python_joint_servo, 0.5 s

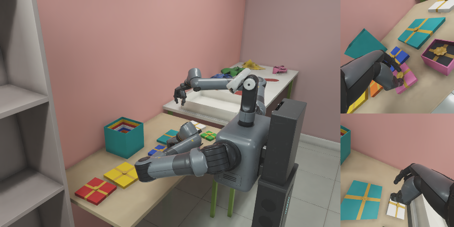R joints 65 97 -54 119 72 -73 65, 582 -358 993, 0 0 -100, 94 -35 0, 15, tips 17 24 123, 25 68 124, 6 44 74, -13 40 66. L joints 64 30 -78 122 29 -89 88, 451 -100 803, 1 0 -100, -97 25 -1, 9, tips 17 -28 123, 25 -63 125, 6 -44 69, -13 -41 62. Torso joints 519. Base. Camera -288 1114 1698, 49 -77 -42, -84 -54 1
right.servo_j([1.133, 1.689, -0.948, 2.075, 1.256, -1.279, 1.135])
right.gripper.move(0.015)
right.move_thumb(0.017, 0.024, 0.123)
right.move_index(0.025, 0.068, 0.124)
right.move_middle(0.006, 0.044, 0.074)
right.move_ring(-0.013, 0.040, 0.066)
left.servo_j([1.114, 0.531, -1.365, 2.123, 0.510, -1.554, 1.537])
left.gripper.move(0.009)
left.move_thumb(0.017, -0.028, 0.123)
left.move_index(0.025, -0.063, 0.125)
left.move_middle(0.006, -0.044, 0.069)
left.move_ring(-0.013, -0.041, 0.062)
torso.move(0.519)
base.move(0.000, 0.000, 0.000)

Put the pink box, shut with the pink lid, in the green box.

right.servo_j([1.132, 1.690, -0.948, 2.075, 1.256, -1.278, 1.135])
right.gripper.move(0.016)
left.servo_j([1.138, 0.512, -1.331, 2.128, 0.547, -1.592, 1.531])
left.gripper.move(0.000)
left.move_thumb(0.018, -0.032, 0.123)
left.move_index(0.025, -0.059, 0.124)
